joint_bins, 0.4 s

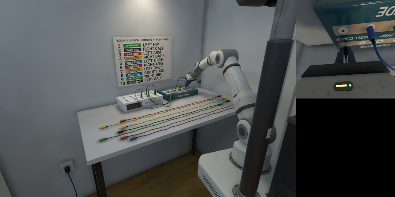R joints 10 40 70 26 33 -39, 843 -84 81, 65 13 -75, -20 98 -1, 12. Torso joints 271. Base. Camera -399 573 427, 92 -22 -32, -24 -97 -4

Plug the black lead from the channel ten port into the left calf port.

128 129 130 130 125 126 0 128 128 128 128
